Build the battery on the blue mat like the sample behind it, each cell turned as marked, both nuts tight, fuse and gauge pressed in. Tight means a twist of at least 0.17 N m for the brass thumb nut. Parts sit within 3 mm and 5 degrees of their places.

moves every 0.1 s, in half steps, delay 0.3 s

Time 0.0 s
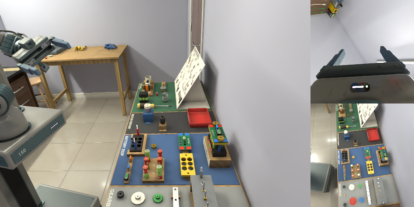C529 R424539399581507442556460573110e296502430

hold
B503500505
B511500516
B523501533
B534501549
R506502502 B542502560
B546503566
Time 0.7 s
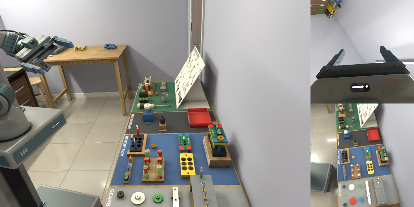C529 R427538401583506444553460574110e297502429

B549503571
B549503569
B545503564
B539502556
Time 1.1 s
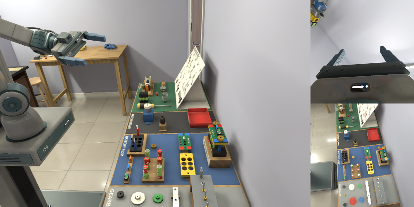C529 R453539419592507460539460583110e318502423

B531502543
B521501528
R497498498 B509501513
R495498496
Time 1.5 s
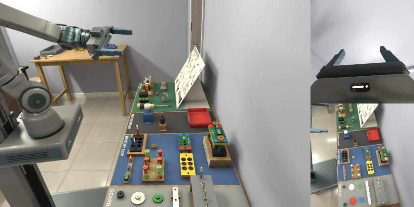C529 R475539442597507478523460589110e342501421

hold
hold
hold
hold
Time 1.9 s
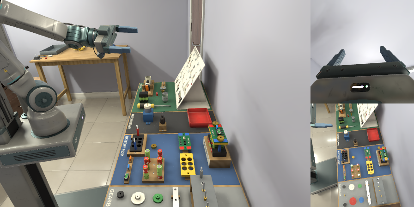C529 R478539446598507482520460589110e349502421

B500500500
R500508500e500508500
R500522500e500522500
R500534500e500534500
R500534500e500536500
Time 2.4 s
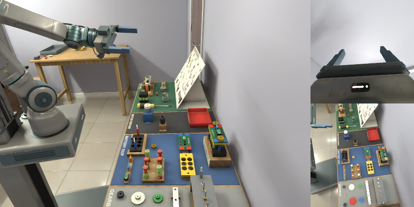C529 R478539446598507481520460589110e348502421

R500522500e498526499
hold
hold
hold
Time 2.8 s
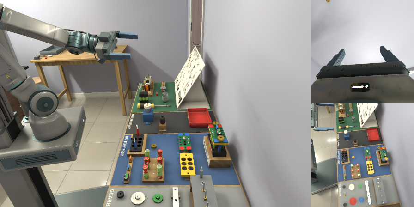C529 R478545446598507481520460589110e349508421

hold
R504512495514508501500
R507524490532516502500
R514540485549526502500
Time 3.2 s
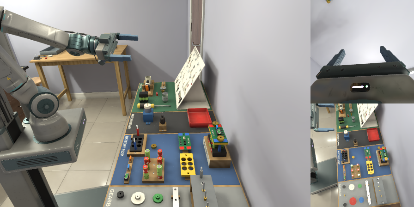C529 R478546446598507481520460589110e348509420

R516552479564534501460
R517558478570538501460
R515560477571542499460
R514562478571544496460
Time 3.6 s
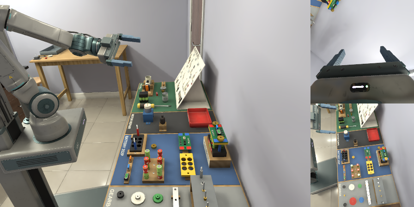C529 R479551444595513473529442576110e353507424

R513560480569544495462
R511562479566546493500
R509562479564550491500
R510562480563554490500
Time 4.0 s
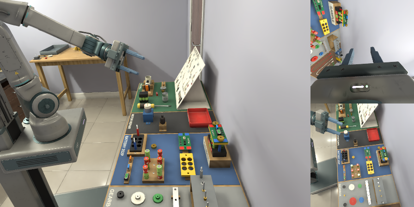C529 R483564439585531457544413524035e364503433

R509562482560556488500
R509560479555558487500
R510560477554560486500
R511558476551562483500
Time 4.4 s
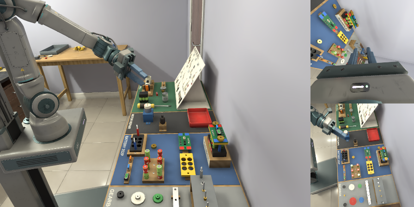C529 R485577435569550448536413465027e375502443

R513556473549562482500
R516554469546564480500
R516552462543566480500
R520552457541566479500e564520531
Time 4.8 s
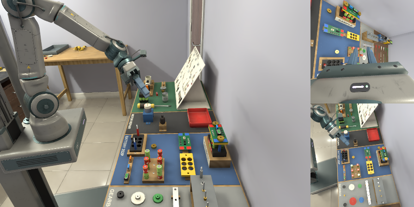C529 R487589431553564444506432427027e387503453

R524550453540568478500
R526546447537568478500
R525548441534566478500
R521562450529556482500
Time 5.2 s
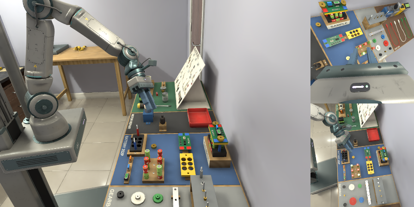C529 R492602423534577447452466419027e400506460

R514574465521540486500
R507564480510522493500
R500546493504508498500
R500524500501500498500
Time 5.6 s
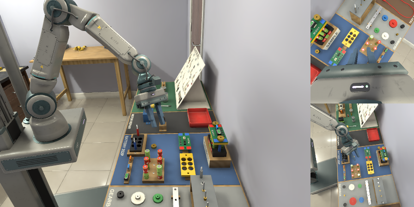C529 R497613411523586454416494447027e416513460

hold
hold
R500498500500500500500
R500502500
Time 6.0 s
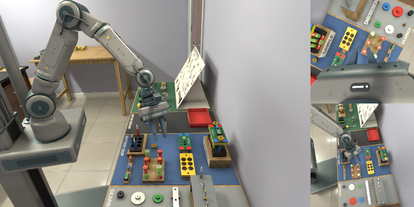C529 R498623409521587456410499456027e424517461

R497512500
R493526502
R489546501
R488562503501498498500
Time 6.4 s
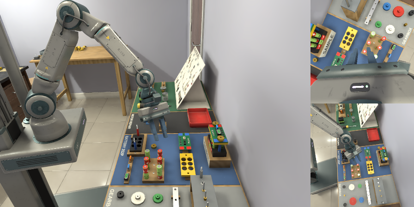C529 R498624409522587456410500455027e424517461

R490560503
R494546501
R497530500
R498518499
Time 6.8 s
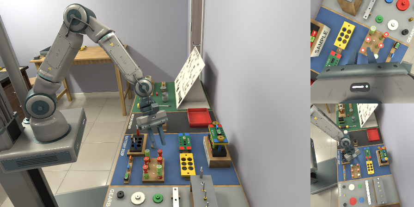C529 R496633409522587457411500455027e429521463

R500508500
R500502500
hold
R500500500500500500486
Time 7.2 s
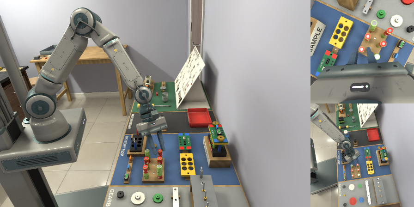C529 R496641409523587457411501455027e433525465

hold
hold
hold
hold
hold
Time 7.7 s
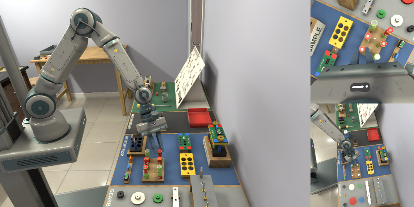C529 R496641409523587457411501455017e433525465

R500486500
R499472502
R487464510
R475464523
R456476544
R441490561
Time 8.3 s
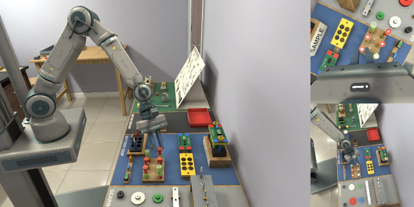C529 R495637410523587457411501455017e431523464

R432496569
R432498569
R442500559
R452502546
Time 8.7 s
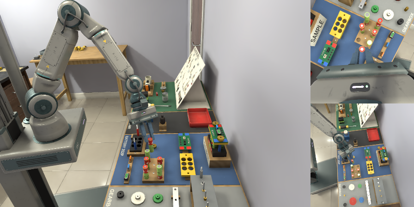C529 R487633418523587457411501455017e421517470

R472508527
R489512511
R499510502
hold
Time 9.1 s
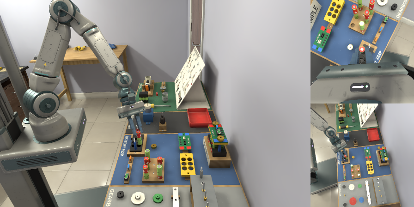C529 R473634432523588457411501455017e410515479

R498500499498500499500
hold
hold
R502506501500500503500
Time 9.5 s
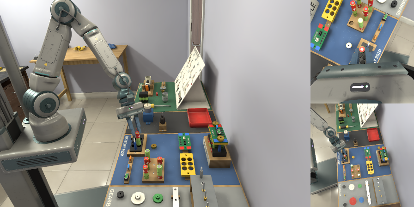C529 R472635433522588457411501455017e410515480

R502514504499500504500
R500518503
R499520502
R500522500
